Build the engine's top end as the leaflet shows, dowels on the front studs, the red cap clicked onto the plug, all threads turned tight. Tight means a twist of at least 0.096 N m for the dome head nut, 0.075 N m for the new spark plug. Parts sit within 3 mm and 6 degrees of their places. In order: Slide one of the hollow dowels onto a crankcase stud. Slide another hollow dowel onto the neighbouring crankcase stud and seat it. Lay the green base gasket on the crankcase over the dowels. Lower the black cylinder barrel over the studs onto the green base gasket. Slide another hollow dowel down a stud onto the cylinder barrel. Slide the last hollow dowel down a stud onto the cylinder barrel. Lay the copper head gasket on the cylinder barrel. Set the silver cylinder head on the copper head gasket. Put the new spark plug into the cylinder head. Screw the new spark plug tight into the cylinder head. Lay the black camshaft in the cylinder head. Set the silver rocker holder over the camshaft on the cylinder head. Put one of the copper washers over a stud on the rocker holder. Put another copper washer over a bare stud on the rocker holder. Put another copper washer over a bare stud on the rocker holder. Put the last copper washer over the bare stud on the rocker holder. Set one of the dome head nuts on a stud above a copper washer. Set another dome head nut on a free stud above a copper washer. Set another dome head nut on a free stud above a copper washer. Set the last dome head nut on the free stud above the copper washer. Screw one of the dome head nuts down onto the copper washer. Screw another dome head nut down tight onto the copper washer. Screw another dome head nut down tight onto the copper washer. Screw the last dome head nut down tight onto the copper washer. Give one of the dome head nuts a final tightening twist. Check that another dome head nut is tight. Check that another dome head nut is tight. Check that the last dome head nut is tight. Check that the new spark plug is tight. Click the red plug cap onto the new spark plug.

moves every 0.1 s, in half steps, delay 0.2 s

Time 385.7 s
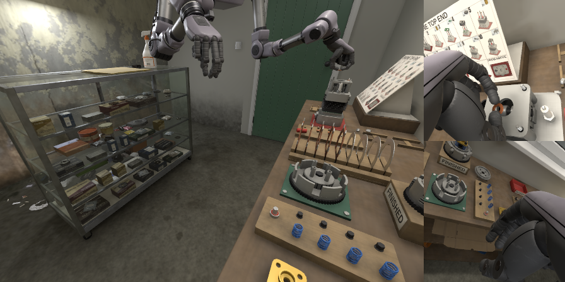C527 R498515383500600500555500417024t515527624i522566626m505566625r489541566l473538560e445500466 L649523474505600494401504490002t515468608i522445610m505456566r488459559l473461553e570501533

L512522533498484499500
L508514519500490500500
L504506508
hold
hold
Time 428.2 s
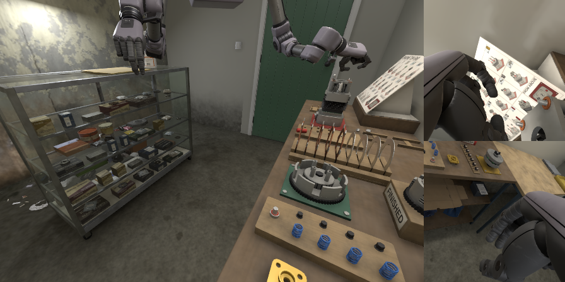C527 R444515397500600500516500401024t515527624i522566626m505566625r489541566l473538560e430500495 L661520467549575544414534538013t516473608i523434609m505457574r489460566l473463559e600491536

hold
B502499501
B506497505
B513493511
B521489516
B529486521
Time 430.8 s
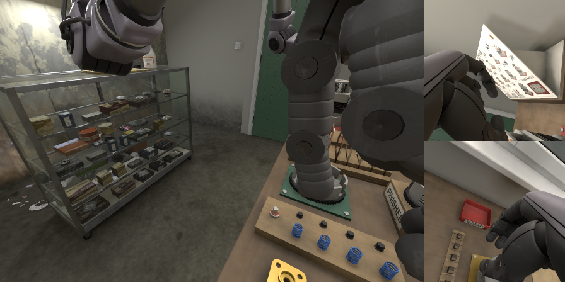C527 R520515261500600500569500427024t515527624i522566626m505566625r489541566l473538560e454500333 L661520439517575564408534484013t516473608i523434609m505457574r489460566l473463559e572491462

B514493511
B506497505
hold
hold
hold
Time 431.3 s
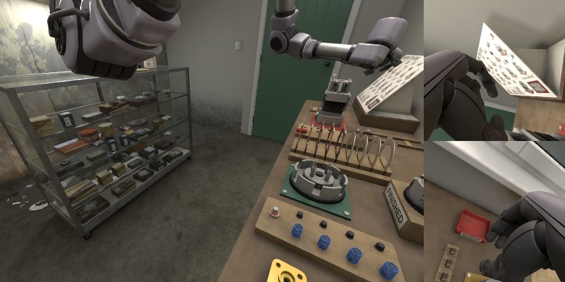C527 R527515254500600500571500430024t515527624i522566626m505566625r489541566l473538560e458500325 L661520438514575565408534480013t516473608i523434609m505457574r489460566l473463559e571491458

hold
L502508499497498500500i500499500
L504516499494496499500
L509532498487494500500
L515548496482490499500
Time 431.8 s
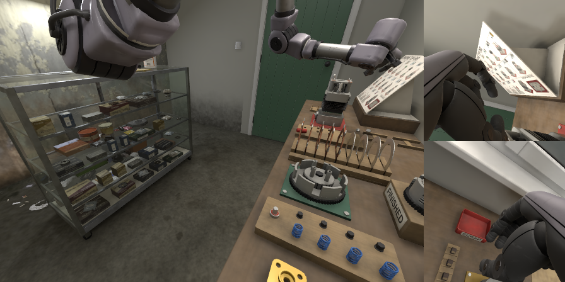C527 R527515255500600500571500430024t515527624i522566626m505566625r489541566l473538560e458500325 L661521438514576564408534479013t516473608i523434609m505457574r489460566l473463559e571491457

L519564495476486499500
L522580495472484500500
L527592496466482499500
L529600495462480497500
L528602493462480497500
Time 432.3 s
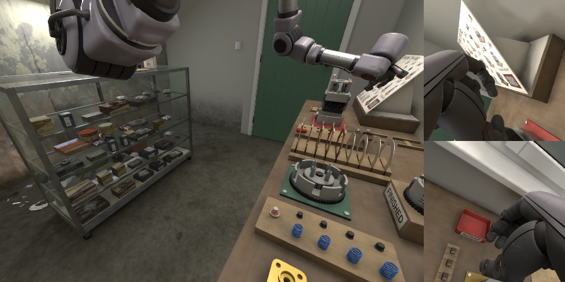C527 R527515254500600500571500430024t515527624i522566626m505566625r489541566l473538560e458500325 L666539437507588548412528461013t516473608i523433609m505457574r489460566l473463559e574493452

L526604494462480500500
L527598496463480499500
L525588496468482498500
L519572495473486498500
L516556497479488499500
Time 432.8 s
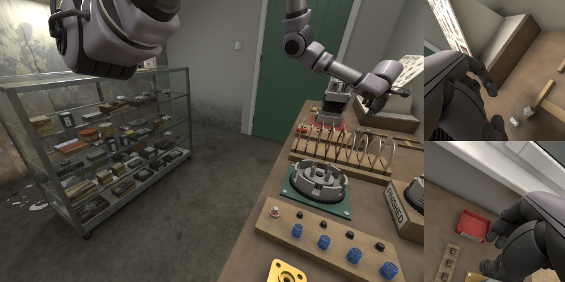C527 R527515255500600500571500430024t515527624i522566626m505566625r489541566l473538560e458500325 L674568434502599513423510437013t516473608i523433609m505457574r489460566l473463559e582494440

L510536500486492498500
L507522499492496499500
L500512500
L502502499499500498500
hold
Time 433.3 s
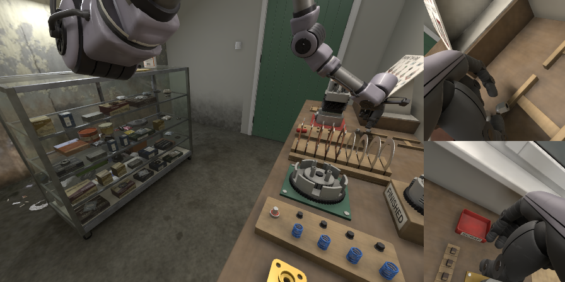C527 R527515254500600500571500430024t515527624i522566626m505566625r489541566l473538560e458500325 L676578433502600501428502431013t516473608i523433609m505457574r489460566l473463559e586493434

hold
L503506503500498500500
L505512506500496500500
L506518508500496500500
L508522509500494500500
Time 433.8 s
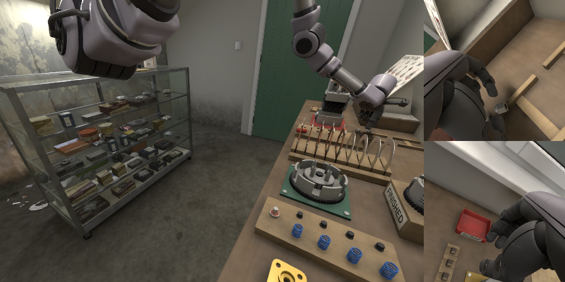C527 R527515255500600500571500430024t515527624i522566626m505566625r489541566l473538560e458500325 L677579433502600501428502430013t516473608i523433609m505457574r489460566l473463559e587493433

L506522508
L503518503
L498514501
L497512500
hold
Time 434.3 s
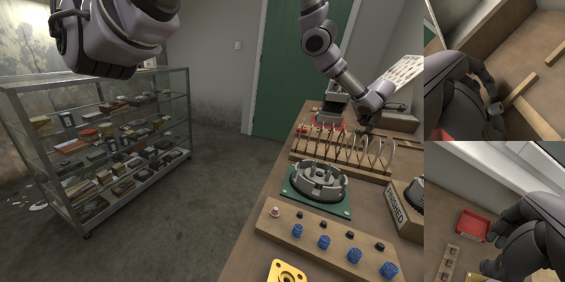C527 R527515254500600500571500430024t515527624i522566626m505566625r489541566l473538560e458500325 L678584435502600501431502428013t516473608i523433609m505457574r489460566l473463559e592492427

hold
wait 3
Lt500496500i500503500
Lt500495500i500505500
hold
Li500505500
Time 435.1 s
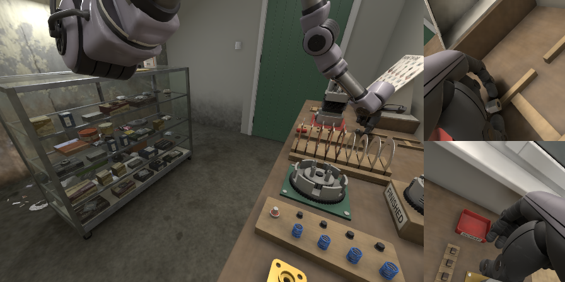C527 R527515254500600500571500430024t515527624i522566626m505566625r489541566l473538560e458500325 L678585435502600501431502428012t516473608i523434609m505457574r489460566l473463559e592492425

Li500505500
Lt500498500i500505500
Lt500502500i500501500
Lt500499499i500501499m500500499r500500499
Lt501496498i500503498m500500497r500500497l500500498
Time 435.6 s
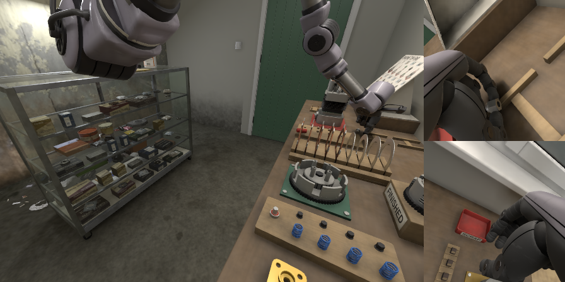C527 R527515254500600500571500430024t515527624i522566626m505566625r489541566l473538560e458500325 L678585435502600501431502428005t516469609i522441610m505457574r489460566l473463559e592492426

Lt500494498i499505498
L500498500m500500497r500500497l500500497
L500494500m500500497r500500497
L501488502t501497499i500504498m500500497l500500498
L503484500t501497499i500503499m500500497r500500497l500500498
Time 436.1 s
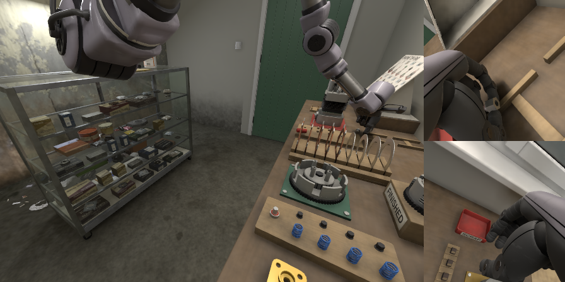C527 R527515254500600500571500430024t515527624i522566626m505566625r489541566l473538560e458500325 L678585435502600501431502428001t516466607i522444609m505457571r489460563l473463557e592492426

L500482500t500498500m500500497r500499497l500500498
L499482498t500499501i500500501m500500497l500499498
L500484500t500499500i500501500m500499498r500498499
Lt500498500i500502500m500499500l500499499
Ll500499500
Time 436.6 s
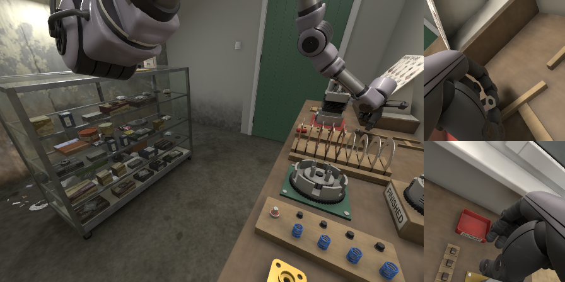C527 R527515255500600500571500430024t515527624i522566626m505566625r489541566l473538560e458500325 L678581435502600501431502428000t516463607i521447608m505457565r488459558l473462553e589493431

Lt500498500i500502500
Lt500498500i500502500
L499498498t500499500i500501500r500500501
L495494494t500505501i501494501m500500502r500501504l500501503
L491492492t499510501i501487501m500500506r500501505l500501505
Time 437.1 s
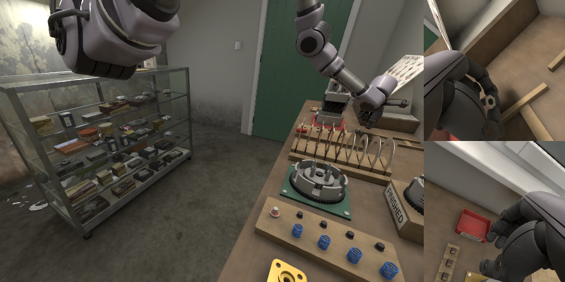C527 R527515254500600500571500430024t515527624i522566626m505566625r489541566l473538560e458500325 L678580435502600501431502428000t516462607i521449608m505456566r488458558l473461553e589493431

L491492492t499512501i501485501m500500506r500501506
L495494494t500508500i501488500m500499504r500501505l500501504
L497496497i500495500m500501504r500501503
hold
Li500501500m500501502
